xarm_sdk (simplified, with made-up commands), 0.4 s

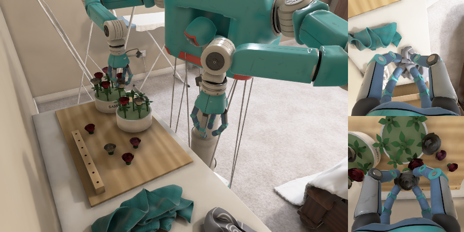R 316 -255 249, 0 0 -100, 90 44 0, 37, tips 0 -23 122, 26 0 122, 0 27 122, -24 0 122. L 390 238 310, -1 0 -100, -97 -25 1, 26, tips 0 20 123, 20 0 123, 0 -20 123, -20 0 123. Base. Camera 849 507 723, -62 -53 -58, -67 74 4
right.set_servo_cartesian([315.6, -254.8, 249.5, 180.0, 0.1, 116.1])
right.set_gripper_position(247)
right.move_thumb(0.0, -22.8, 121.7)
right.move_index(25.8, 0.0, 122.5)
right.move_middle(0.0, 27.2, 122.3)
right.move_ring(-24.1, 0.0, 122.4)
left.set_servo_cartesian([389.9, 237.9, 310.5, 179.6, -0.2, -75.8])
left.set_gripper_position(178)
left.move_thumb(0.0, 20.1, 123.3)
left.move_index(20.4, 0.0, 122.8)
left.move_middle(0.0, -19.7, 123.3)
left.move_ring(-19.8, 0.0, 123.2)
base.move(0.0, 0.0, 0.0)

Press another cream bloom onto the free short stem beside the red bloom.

right.set_servo_cartesian([308.5, -291.5, 216.6, 180.1, 0.4, 111.5])
right.set_gripper_position(146)
right.move_thumb(0.0, -2.3, 110.7)
right.move_index(-7.2, 2.0, 103.5)
right.move_middle(0.0, -5.6, 103.7)
right.move_ring(7.9, 2.0, 103.4)
left.set_servo_cartesian([390.0, 238.0, 310.5, 179.7, -0.2, -75.8])
left.set_gripper_position(179)
left.move_thumb(0.0, 19.7, 123.4)
left.move_middle(0.0, -20.0, 123.4)
left.move_ring(-19.5, 0.0, 122.8)
